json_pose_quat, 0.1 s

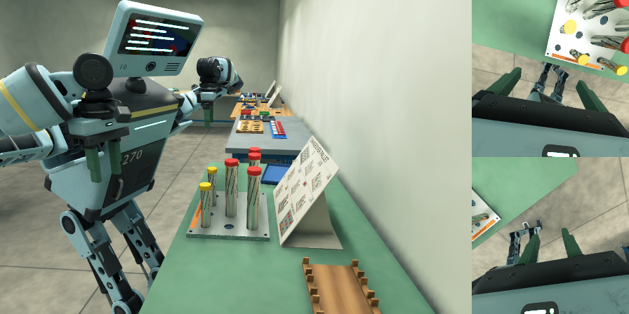R 344 -387 317, 1 0 -100, -1 -100 0, 44. L 273 211 320, 0 0 -100, 37 -93 0, 110. Base. Camera 836 -837 542, -37 88 -29, 92 40 2
{"right": {"position": [0.344, -0.387, 0.317], "rotation": [0.001, -1.000, 0.003, -0.005], "gripper": 0.044}, "left": {"position": [0.273, 0.211, 0.320], "rotation": [0.002, -0.982, -0.188, 0.001], "gripper": 0.110}, "base": [0.000, 0.000, 0.000]}

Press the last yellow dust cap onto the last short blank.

{"done": true}
